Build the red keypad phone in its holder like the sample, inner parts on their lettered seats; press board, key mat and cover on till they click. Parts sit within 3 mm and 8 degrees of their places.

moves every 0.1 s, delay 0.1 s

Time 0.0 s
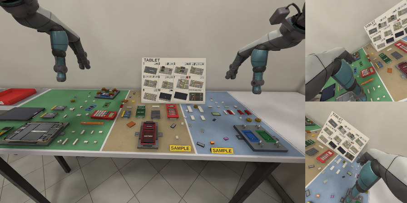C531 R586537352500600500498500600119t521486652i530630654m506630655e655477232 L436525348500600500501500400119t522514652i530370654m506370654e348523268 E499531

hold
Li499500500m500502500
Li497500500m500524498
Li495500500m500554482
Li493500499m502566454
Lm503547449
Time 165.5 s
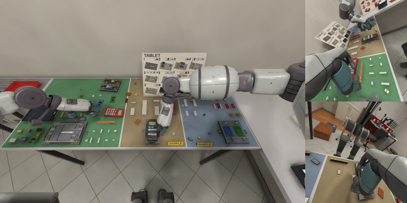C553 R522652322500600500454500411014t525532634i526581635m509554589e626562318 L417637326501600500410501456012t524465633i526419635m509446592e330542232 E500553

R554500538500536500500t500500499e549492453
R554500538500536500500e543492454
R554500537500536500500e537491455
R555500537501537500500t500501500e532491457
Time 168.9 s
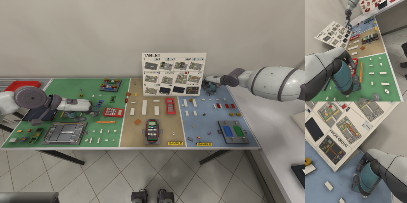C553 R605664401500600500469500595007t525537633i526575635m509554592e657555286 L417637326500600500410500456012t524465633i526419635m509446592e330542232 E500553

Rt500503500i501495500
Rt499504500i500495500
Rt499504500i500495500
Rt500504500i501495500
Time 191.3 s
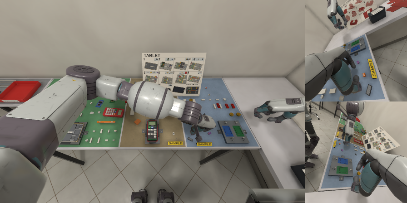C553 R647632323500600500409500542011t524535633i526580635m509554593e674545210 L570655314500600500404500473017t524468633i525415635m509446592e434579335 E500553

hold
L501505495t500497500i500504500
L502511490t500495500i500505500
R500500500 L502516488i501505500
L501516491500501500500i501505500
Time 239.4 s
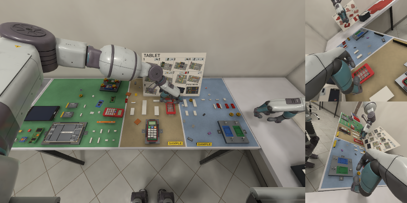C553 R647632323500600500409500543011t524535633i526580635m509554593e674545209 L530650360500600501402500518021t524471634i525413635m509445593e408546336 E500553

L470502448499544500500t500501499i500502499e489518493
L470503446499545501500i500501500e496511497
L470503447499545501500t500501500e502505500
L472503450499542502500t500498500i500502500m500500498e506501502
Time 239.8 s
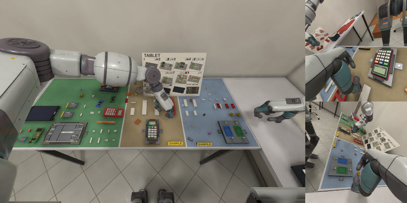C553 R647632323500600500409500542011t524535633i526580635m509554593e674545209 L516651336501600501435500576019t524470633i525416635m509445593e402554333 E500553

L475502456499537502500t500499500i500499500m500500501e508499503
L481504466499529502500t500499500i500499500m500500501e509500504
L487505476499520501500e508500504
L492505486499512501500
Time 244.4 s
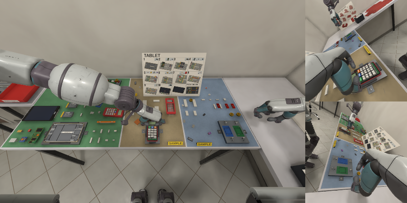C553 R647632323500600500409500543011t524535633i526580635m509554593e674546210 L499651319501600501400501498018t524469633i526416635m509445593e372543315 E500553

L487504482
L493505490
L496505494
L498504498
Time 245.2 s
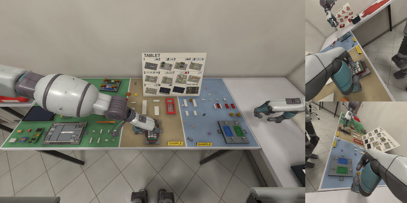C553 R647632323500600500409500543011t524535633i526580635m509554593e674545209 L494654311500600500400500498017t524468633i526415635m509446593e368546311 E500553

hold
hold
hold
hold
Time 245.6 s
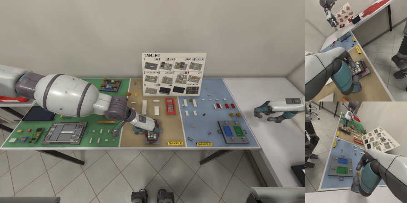C553 R647632323500600500409500542011t524535633i526580635m509554593e674545209 L494654312500600500400500498017t524468633i526415635m509446593e368546311 E500553

L503504498
L505507496
L504507496
L502504499
L500502500
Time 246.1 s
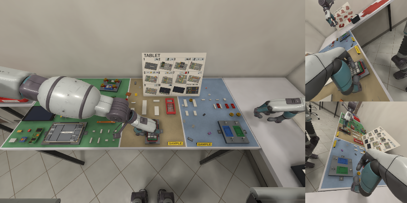C553 R647632323500600500409500542011t524535633i526580635m509554593e674545209 L495656310500600500400500498017t524468633i526415635m509446593e368549311 E500553

L500501500
hold
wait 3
L500501500
hold
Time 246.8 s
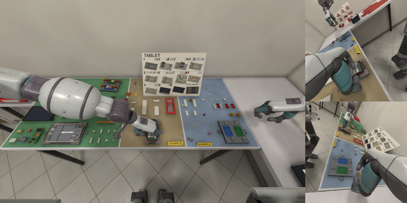C553 R647632323500600500409500542011t524535633i526580635m509554593e674545209 L495657310500600500400500498017t524468633i526415635m509446593e368549311 E500553

L500501500
L500501500
L500502500
hold
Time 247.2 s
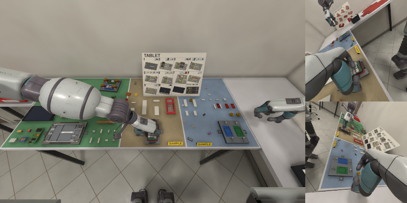C553 R647632323500600500409500542011t524535633i526580635m509554593e674545209 L495657310500600500400500498017t524468633i526415635m509446593e369550311 E500553

L500500500
hold
hold
hold
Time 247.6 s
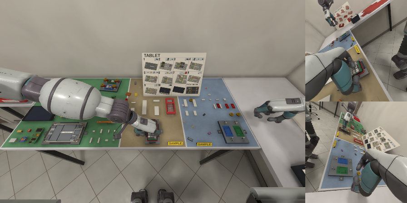C553 R647632323500600500409500542011t524535633i526580635m509554593e674545209 L495657310500600500400500498017t524468633i526415635m509446593e369550311 E500553

hold
hold
hold
Li499500501
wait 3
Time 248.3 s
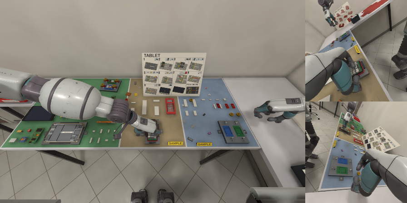C553 R647632323500600500409500542011t524535633i526580635m509554593e674546210 L495657310500600500400500498017t524468633i525416635m509446593e369550311 E500553

L500501500i500499500
L500501499
hold
L500501499
L500501499
L500501498
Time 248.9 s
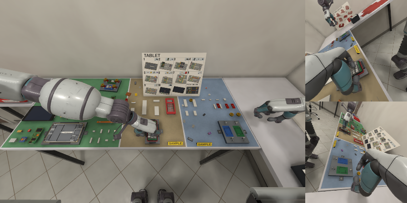C553 R647632323500600500409500542011t524535633i526580635m509554593e674545209 L495658310500600500400500498017t524468633i525415635m509446593e368550311 E500553

hold
hold
L500498501
L500494501
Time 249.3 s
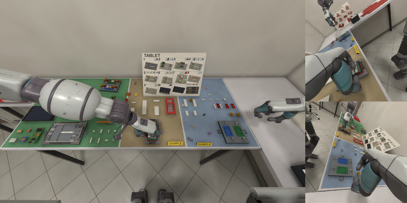C553 R647632323500600500409500542011t524535633i526580635m509554593e674546210 L495658310500600500400500498017t524468633i525415635m509446593e368551311 E500553

L498491502
L496492504
L496495505
L497498504
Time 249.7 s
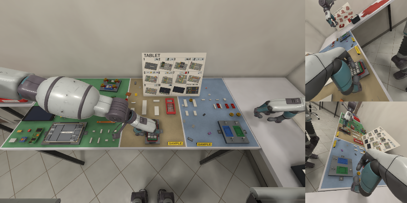C553 R647632323500600500409500542011t524535633i526580635m509554593e674546209 L494655311500600500400500498017t524468633i525415635m509446593e367547311 E500553

hold
hold
hold
hold
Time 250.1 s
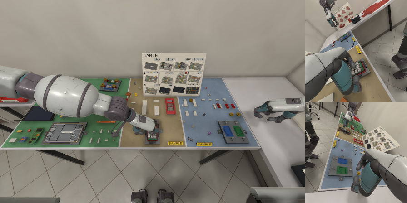C553 R647632323500600500409500542011t524535633i526580635m509554593e674545209 L494654312500600500400500498017t524468633i525415635m509446593e367546310 E500553

hold
L504495505t500502500i500498500
L509491512t500506501i499495500
L518491525i499494500
L526495536t500504500
L533496545e540485531
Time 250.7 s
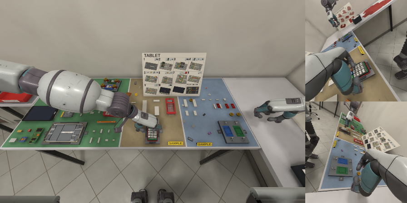C553 R647632323500600500409500542011t524535633i526580635m509554593e675546210 L499652319500600500400500498025t524473634i525410635m509446593e375542318 E500553

L535497548e543485531
L536497550t500501500e544488528
L536498549e541495524
L536496550e538502519
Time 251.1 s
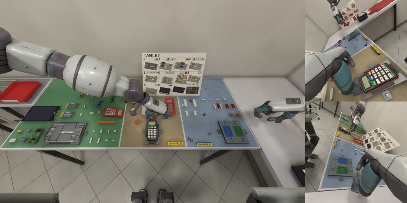C553 R647632323500600500409500542011t524535633i526580635m509554593e674545209 L513650339500600499400500498027t524474633i524409635m509446593e393537329 E500553

L534498548e534510516
L531498545e529513513
L526500538
L520499528
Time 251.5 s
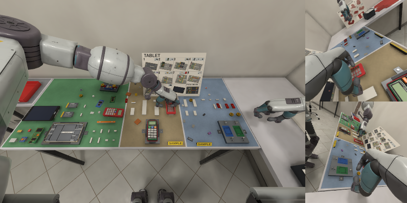C553 R647632323500600500409500542011t524535633i526580635m509554593e674545209 L528649358500600499400500498027t524475633i524409635m509446593e406542335 E500553

L513499519
L507499511
L505500507
L503500504
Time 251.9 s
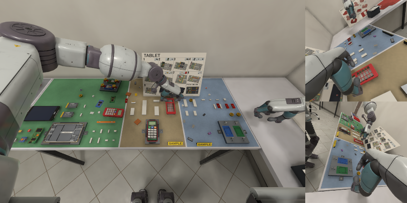C553 R647632323500600500409500542011t524535633i526580635m509554593e674545209 L533649366500600499400500498027t524475633i524409635m509446593e410545337 E500553

L502501503
L501500502
hold
hold
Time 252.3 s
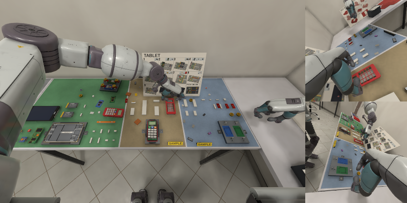C553 R647632323500600500409500542011t524535633i526580635m509554593e674545209 L534649367500600500400500498027t524475633i524409635m509446593e411546337 E500553

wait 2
Lt500501501i500499502m500500501
Lt501506510i500491512m499499514
Lt501520518i501477518m498487538
Lt501532517i503470514m497452555
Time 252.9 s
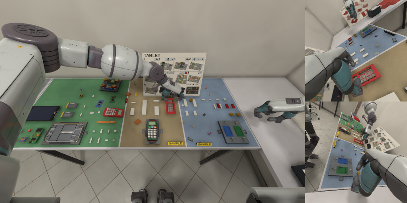C553 R647632323500600500409500542011t524535633i526580635m509554593e674546209 L534649367500600500400500498035t525479640i524402644m508446602e411546337 E500553

Lt500530508i506477506m498429544
Lt497517501m499448521
Lt496508499i503495499m500471502
Lm500488499
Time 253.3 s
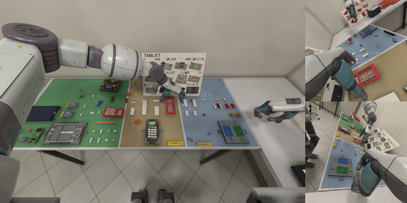C553 R647632323500600500409500542011t524535633i526580635m509554593e674546209 L534649367500600500400500498116t522512652i530373654m505378655e411546337 E500553

Li500497499
hold
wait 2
L500501499t500499500i500504501m500502500
L500502498t500496501i500507501m500505500
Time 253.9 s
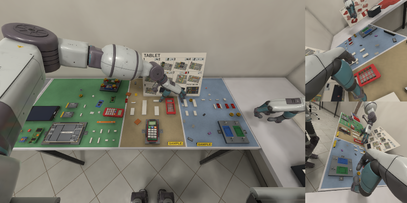C553 R647632323500600500409500542011t524535633i526580635m509554593e674546209 L534649367500600500400500498119t521514652i530370653m505370654e411546337 E500553

L500502498t500493501i500507501m500506500
L500502498t500491501i500506500m500506500
L500502498i500505500m500506500
L500502498t500495500i500505500m500506500
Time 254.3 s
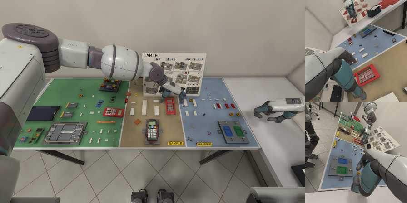C553 R647632323500600500409500542011t524535633i526580635m509554593e674546209 L534650366500600500400500498106t522505653i530380655m505377654e411546337 E500553

L500502498t500495500i500505500m500506500
L500502498t500495500i500505500m500505500
L500502497t500495500i500505500m500505500
Lt500495500i500505500m500505500
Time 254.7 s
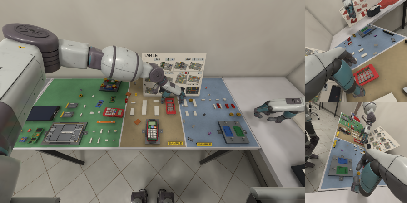C553 R647632323500600500409500542011t524535633i526580635m509554593e674546209 L534651365500600500400500498094t522499653i530385655m506384654e411546337 E500553

L500501498t500495500i500505500m500505500
L499502498t500495500i500505500m500505500e502496501
L499503497t500495500i500505500m500505500e502497501
L500503498t500496500i500505500m500505500
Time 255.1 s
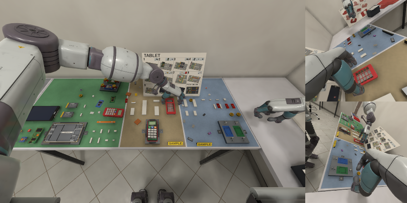C553 R647632323500600500409500542011t524535633i526580635m509554593e674545209 L533651364500600500400500498081t522493653i530393655m506391654e411545337 E500553

L500509497t500496500i500505500m500505500
L500515498t500496500i500505500m500505500
L500516498t500496500i500505500m500505500
L500513499t500496500i500505500m500505500
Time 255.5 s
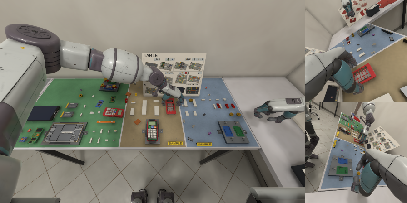C553 R647632323500600500409500543011t524535633i526580635m509554593e674545209 L533656363500600500400500498070t522488653i530399655m506397654e412548337 E500553

L500508500t500496500i500505500m500505500
L500506500t500496500i500505500m500505500
Lt500496500i500505500m500505500
Lt500501500i501500500m500505500
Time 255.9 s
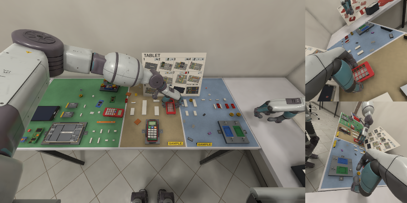C553 R647632323500600500409500542011t524535633i526580635m509554593e674545209 L533659363500600500400500498060t522484653i530404655m506403654e412550337 E500553

Lt500498500i500501500m500499500
Lt500494500i500503500m500500499
Lt500491499i500505499
Lt500493500m500502500
Lt500492499i500505499m500503500
hold
L500499500
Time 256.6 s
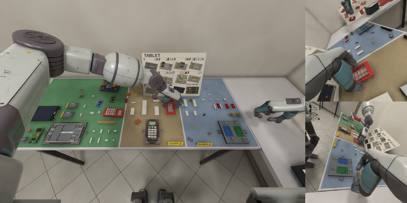C553 R647632323500600500409500542011t524535633i526580635m509554593e674545209 L533659363500600500400500498058t521483653i530405654m506404654e412550337 E500553

L500492500
L499482499e497485500
L495472492e491475498
L488468481e483470495
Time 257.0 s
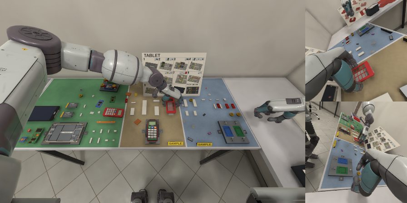C553 R647632323500600500409500542011t524535633i526580635m509554593e674546209 L533652362500600500400500498058t521483653i530405654m506404654e410544337 E500553

L478477467e474472491
L469489456e470476488
L465497451
L464499450
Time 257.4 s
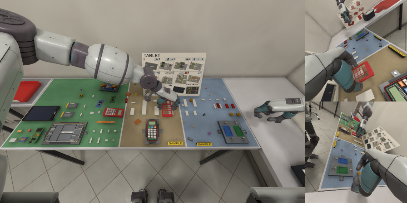C553 R647632323500600500409500542011t524535633i526580635m509554593e674545210 L523646348500600500400500498058t521483653i530405654m506404654e402536334 E500553

L465501449
L465502450t501493500
L469503455
L474505462e471510481
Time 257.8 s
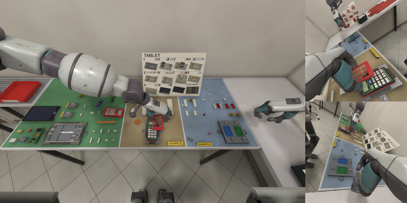C553 R647632323500600500409500543011t524535633i526580635m509554593e674545209 L509646327500600501400500498058t521483653i530405654m506404654e385535325 E500553

L483510475
L491513487
L497512495
L499509498
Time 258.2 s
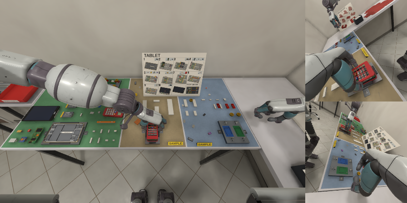C553 R647632323500600500409500543011t524535633i526580635m509554593e674545209 L502651317500600500400500498058t522483653i530405654m506404654e376541318 E500553

L500506500
L500504500
hold
hold
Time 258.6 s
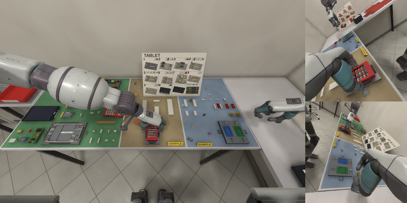C553 R647632323500600500409500542011t524535633i526580635m509554593e674545209 L502652317500600500400500498058t522483653i530405654m506404654e376543318 E500553

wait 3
L501504500501500500500
L501508500
L501508500501500500500
L500505502
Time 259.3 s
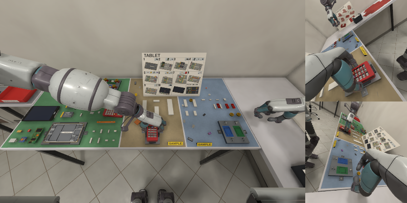C553 R647632323500600500409500542011t524535633i526580635m509554593e674545209 L502654317500600501400500498058t522483653i530405654m506404654e377545318 E500553

hold
L500501500
hold
hold
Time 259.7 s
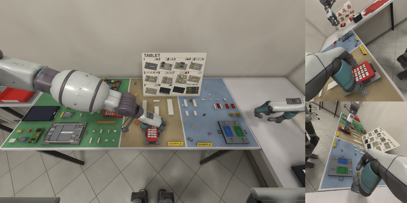C553 R647632323500600500409500542011t524535633i526580635m509554593e674545209 L503655318500600501400500498058t522483653i530405654m506404654e377546318 E500553

hold
Lt501496500i500503500m500501500
L500501501t499500500i500501500m500501500
Lt500501500i500499500m500499500
Li500499500
